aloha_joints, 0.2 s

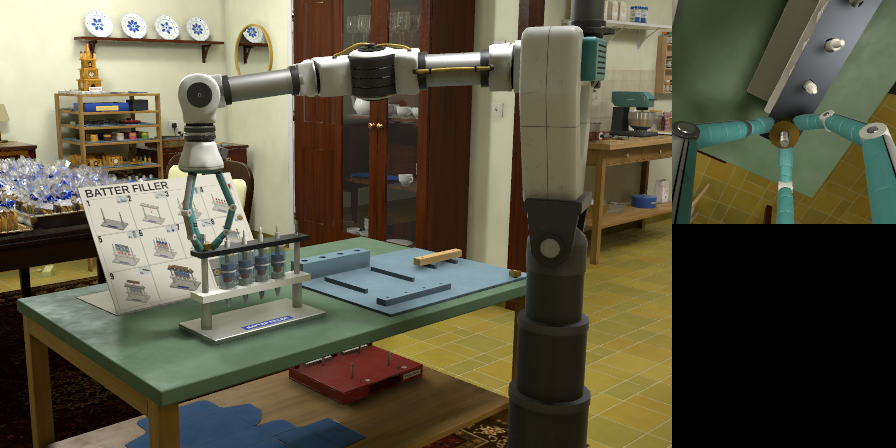R joints 90 -7 -104 32 -79 82 65, 657 125 187, -1 0 -100, -90 44 1, 22, tips 0 -17 198, 16 8 199, -14 10 199. Torso joints 462. Base. Camera -200 1322 507, 42 -89 -19, -90 -43 0
[1.565, -0.126, -1.806, 0.560, -1.375, 1.439, 1.131, 0.13, 0.000, -0.017, 0.198, 0.016, 0.008, 0.199, -0.014, 0.010, 0.199, 0.462, 0.000, 0.000, 0.000]

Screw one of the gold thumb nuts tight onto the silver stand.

[1.568, -0.120, -1.808, 0.573, -1.370, 1.437, 1.389, 0.31, 0.000, 0.021, 0.181, -0.036, -0.017, 0.168, 0.034, -0.022, 0.168, 0.462, 0.000, 0.000, 0.000]
